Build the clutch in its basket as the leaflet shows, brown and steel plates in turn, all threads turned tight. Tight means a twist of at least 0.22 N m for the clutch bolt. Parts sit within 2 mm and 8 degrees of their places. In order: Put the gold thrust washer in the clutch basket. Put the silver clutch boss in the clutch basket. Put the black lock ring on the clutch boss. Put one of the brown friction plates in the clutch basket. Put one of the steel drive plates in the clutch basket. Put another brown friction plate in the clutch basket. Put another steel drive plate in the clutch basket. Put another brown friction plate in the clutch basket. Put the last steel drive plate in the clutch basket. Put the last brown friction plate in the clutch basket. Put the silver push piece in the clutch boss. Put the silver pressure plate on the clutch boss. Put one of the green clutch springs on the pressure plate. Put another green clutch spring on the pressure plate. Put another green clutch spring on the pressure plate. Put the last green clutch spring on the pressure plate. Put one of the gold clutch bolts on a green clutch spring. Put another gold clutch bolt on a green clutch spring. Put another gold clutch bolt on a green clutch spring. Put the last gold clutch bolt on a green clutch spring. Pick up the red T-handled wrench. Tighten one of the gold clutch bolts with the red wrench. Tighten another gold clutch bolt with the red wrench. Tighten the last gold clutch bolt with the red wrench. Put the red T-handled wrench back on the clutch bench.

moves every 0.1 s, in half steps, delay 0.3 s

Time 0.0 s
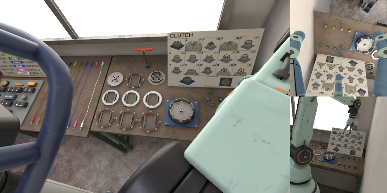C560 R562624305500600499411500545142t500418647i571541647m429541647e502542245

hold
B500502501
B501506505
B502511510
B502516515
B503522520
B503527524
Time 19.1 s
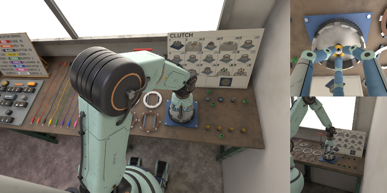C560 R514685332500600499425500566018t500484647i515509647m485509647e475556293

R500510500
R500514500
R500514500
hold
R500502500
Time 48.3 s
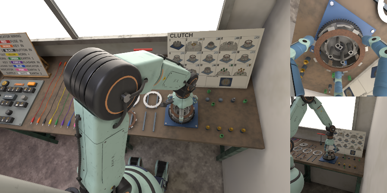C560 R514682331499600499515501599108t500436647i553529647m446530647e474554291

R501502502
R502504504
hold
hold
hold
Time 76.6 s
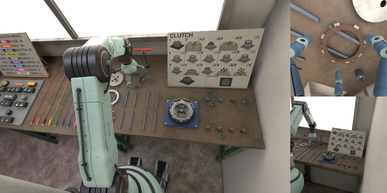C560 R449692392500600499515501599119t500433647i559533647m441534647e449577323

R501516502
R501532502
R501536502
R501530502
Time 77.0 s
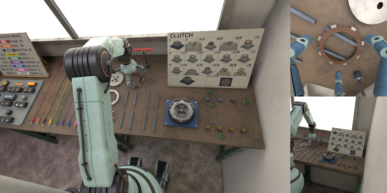C560 R449693393500600500515500599119t500433647i559533647m441534647e449578323

R500518500
hold
hold
Rt500513500i491495500m510494500
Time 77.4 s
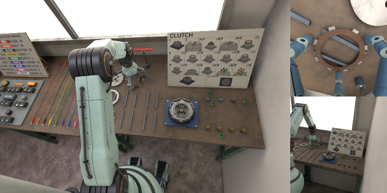C560 R449700393500600500515500599119t500433647i559533647m441534647e449581326

hold
Ri490495500m510494500
Rt500497500i498499500m502499500
Rt500501501i493496501m507496501
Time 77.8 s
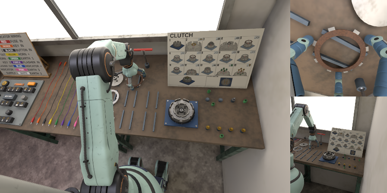C560 R449700393500600500515500599116t500435647i558533647m442533647e449582326

Rt500505501i489494501m512494501
Ri490495501m511494501
Rt500507500i490495501
hold
hold
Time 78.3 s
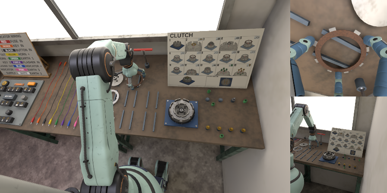C560 R449700393500600500515500599108t500439647i555531647m446531646e449582326

Rt500506500
hold
R502490499
R502468499
R516452484
R541448459
R562450443
R573454433
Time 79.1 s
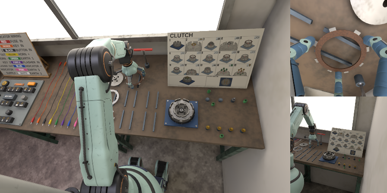C560 R449696393500600500515500599108t500439647i555531647m446531646e449580325

R575460429
R575464429
R577468428
R579470427
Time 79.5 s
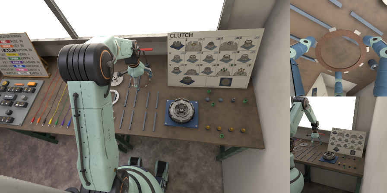C560 R463685380500600500515500599108t500439647i555531647m446531646e454568315

R580472426
R580476426
R580480426
R579484424
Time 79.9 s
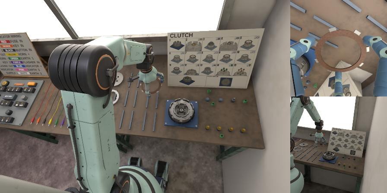C560 R479678364499600500515500599108t500439647i555531647m446531646e460559303

R579490424
R580498426
R578514430
R568532437i491494501
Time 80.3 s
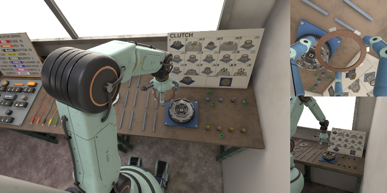C560 R497674348499600501515500599108t500439647i555531647m446531646e464553293

R550542454498500496500
R526542477
R509530491
hold
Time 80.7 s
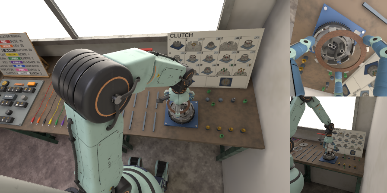C560 R512678333499600500515500599108t500439647i555530647m446531646e470552289

R500502500
hold
hold
R500504500
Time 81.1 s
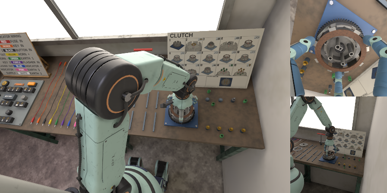C560 R514683331500600500515500599108t500439647i555530647m446531647e474554291

R501506497499502503500
hold
hold
hold
Rt500503500i495498500m505497500
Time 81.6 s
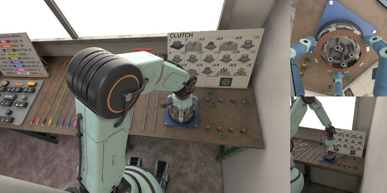C560 R514684331500600500515500599108t500439647i555530647m446531647e474555292

Rt500501500i500500501m500500501
Rt500498500i502501500m498501500
Rt500496500i504502500m496502500
Rt500495500m497502500
Rt500496500m497502500
Ri500501500
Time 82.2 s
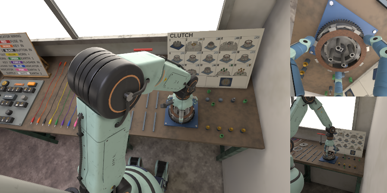C560 R514684331499600499516501599111t500438647i557531647m445532647e474555292

Ri500501500
Rt500499500
Ri500501500
hold
hold
